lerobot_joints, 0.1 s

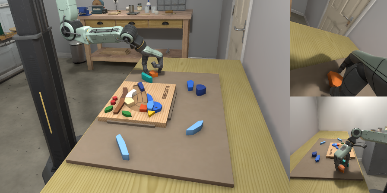R joints 28 -5 101 29 -69 -50, 504 -99 42, 4 1 -100, 95 32 4, 33, tips 20 20 149, 19 92 150, 8 52 90, -13 49 80. Torso joints 823. Base. Camera 390 -1269 509, 5 88 -47, 100 -7 -4
{"j1.pos": 27.6, "j2.pos": -5.1, "j3.pos": 100.9, "j4.pos": 29.3, "j5.pos": -69.1, "j6.pos": -50.2, "grip.pos": 28, "thumb_x.pos": 19.7, "thumb_y.pos": 20.0, "thumb_z.pos": 148.5, "index_x.pos": 19.4, "index_y.pos": 91.6, "index_z.pos": 150.2, "middle_x.pos": 8.0, "middle_y.pos": 52.1, "middle_z.pos": 89.7, "ring_x.pos": -13.4, "ring_y.pos": 48.7, "ring_z.pos": 80.0, "t1.pos": 823.3, "forward.pos": 0.0, "left.pos": 0.0, "turn_left.pos": 0.0}

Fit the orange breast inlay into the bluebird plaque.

{"j1.pos": 27.6, "j2.pos": -5.2, "j3.pos": 101.0, "j4.pos": 29.3, "j5.pos": -69.1, "j6.pos": -50.1, "grip.pos": 22, "thumb_x.pos": 19.7, "thumb_y.pos": 24.8, "thumb_z.pos": 148.5, "index_x.pos": 19.4, "index_y.pos": 86.0, "index_z.pos": 150.2, "middle_x.pos": 8.0, "middle_y.pos": 52.1, "middle_z.pos": 90.0, "ring_x.pos": -13.4, "ring_y.pos": 48.7, "ring_z.pos": 80.3, "t1.pos": 823.3, "forward.pos": 0.1, "left.pos": 0.0, "turn_left.pos": 0.0}
